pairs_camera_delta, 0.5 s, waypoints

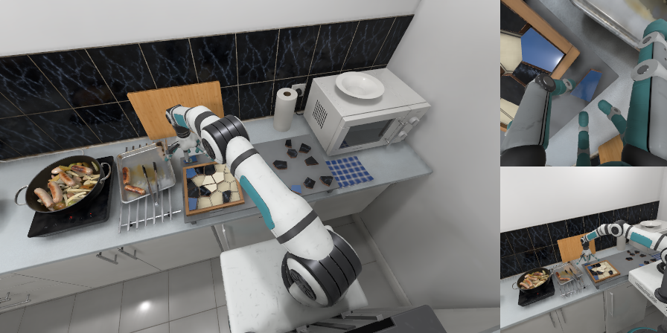R -291 -56 1025, 0 59 81, -1 -81 59, 53, tips 0 -34 147, 112 -37 130, 20 28 147, -21 29 147, -113 -37 129. Base. Camera 898, 0 -59 -81

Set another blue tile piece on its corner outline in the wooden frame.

position x=+1 y=+10 z=+15 rotation rx=+0.0 ry=+0.1 rz=+0.1 grip=-33 thumb thumb_x=+0 thumb_y=+15 thumb_z=+0 index index_x=+2 index_y=-1 index_z=-1 middle middle_x=-10 middle_y=-13 middle_z=-1 ring ring_x=+11 ring_y=-14 ring_z=+0 little little_x=+0 little_y=+0 little_z=+0 | base forward=+0 left=-1 turn_left=+0.0
